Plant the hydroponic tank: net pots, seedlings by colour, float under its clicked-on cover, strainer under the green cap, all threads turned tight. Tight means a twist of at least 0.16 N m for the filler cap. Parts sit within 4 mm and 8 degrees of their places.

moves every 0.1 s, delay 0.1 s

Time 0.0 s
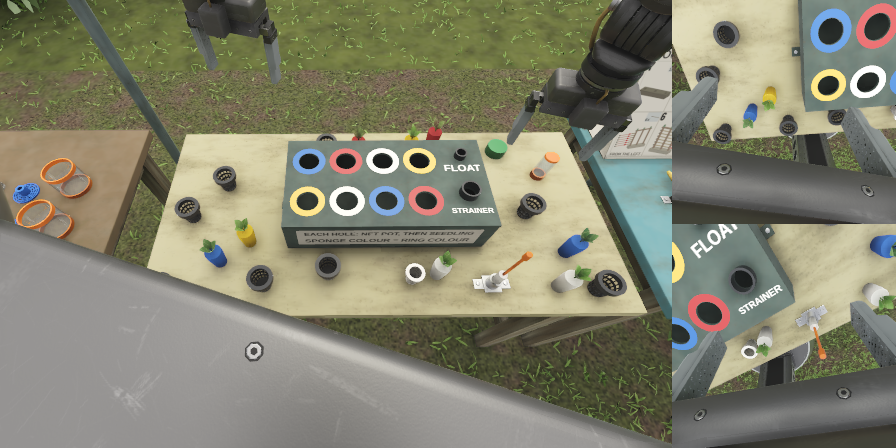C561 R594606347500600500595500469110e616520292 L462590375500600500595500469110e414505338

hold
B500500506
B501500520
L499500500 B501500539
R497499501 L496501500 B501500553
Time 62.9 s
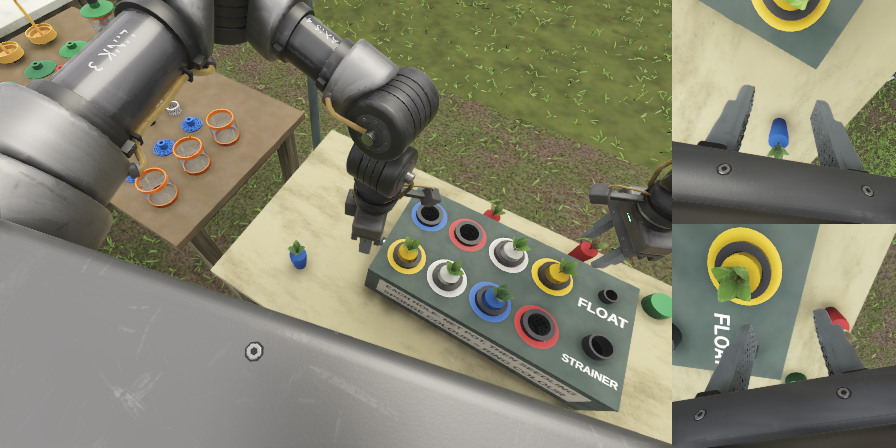C561 R626639314499600500516500599051e647541265 L511639320500600500473500404051e463542349

R533522519500505499500 L447520505
R532523519500505499500 L448522505
R528522517501504500500 L456522505
R523519514501503500500 L464520504
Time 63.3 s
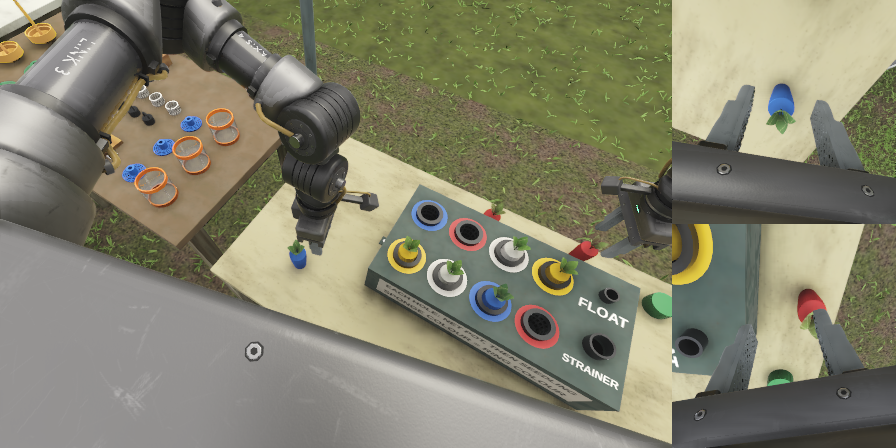C561 R640648322500600499523501597051e643548271 L489647322500600500473500404051e443550352

R516515509501503500500 L476517503
R510511506 L485513502
R506507503500501499500 L493508500
L498503500
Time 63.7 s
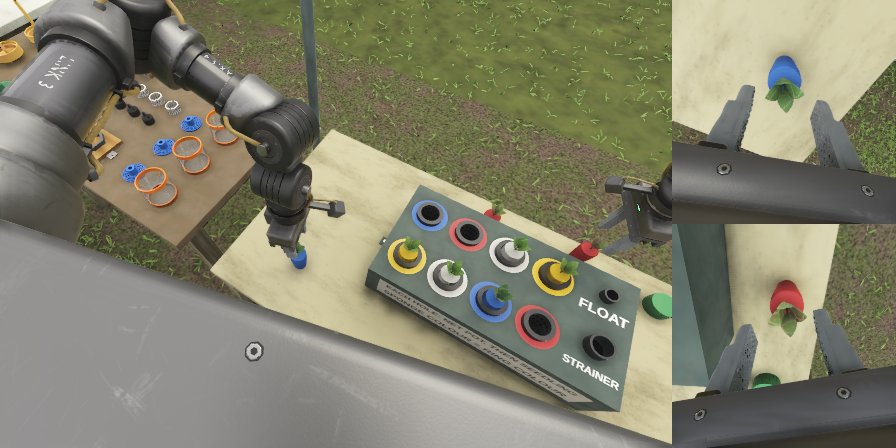C561 R646654326499600500526500597051e641552274 L480654323500600500473500404051e435555352

hold
hold
R500521499500500500497 L501521500500500500497e501515499
R499541498 L501541500e503531496
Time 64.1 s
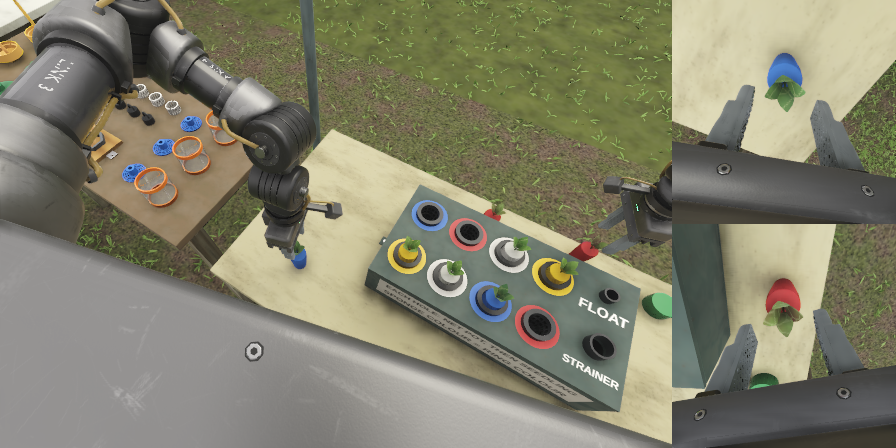C561 R647657326500600500526500597051e640554275 L480657324500600500473500404051e436557352

R499540498 L500539500
R500523501501500500497 L500522501500500500497
R500509500 L499509499
L499502498501500499497
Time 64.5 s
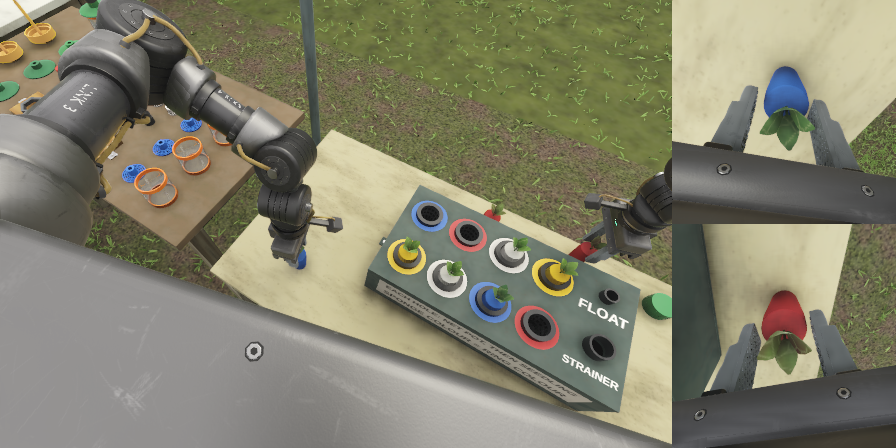C561 R646669325500600500526500596045e637563276 L480669323499600499473499404046e436566350

hold
R500499500500500500497 L500500500500500500497
hold
R501500500500500500497 L500500500500500500497
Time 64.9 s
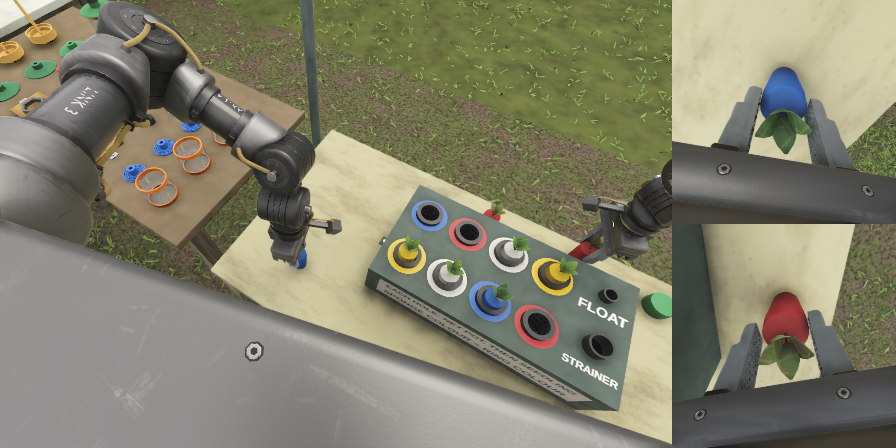C561 R646669326500600500526500596042e638562276 L480669323500600500473500404040e436566350

R500500500
R500500500500500500497 L500500500500500500497
L500500500
R499497500 L500498500
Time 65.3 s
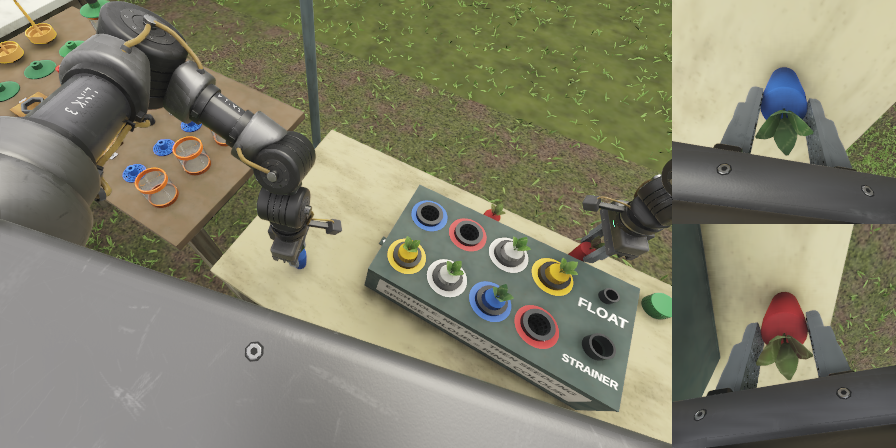C561 R647669326500600500526500596038e637563276 L480669323500600500473500404037e436566350

R494480500 L499487501
R489462500e510471494 L497474504500501500500
R478453501e509465494 L490462512500502500500
R467455500500501500500e506469496 L482457520500502500500
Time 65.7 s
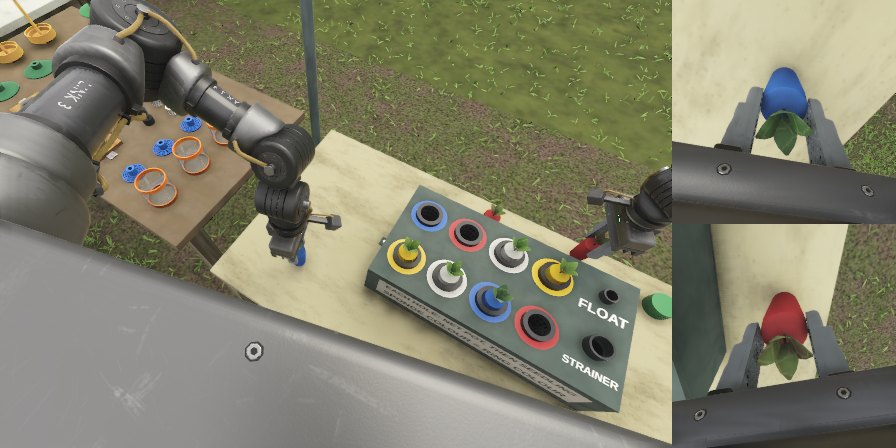C561 R643659326500600500526500596038e640553274 L479662324500600500472500404037e432558351

R460457501 L477455527500502500500
R457460502 L476457528500503500500
R461466502499501500500 L479463525500503500500
R468473501 L482470521500502500500e473471492
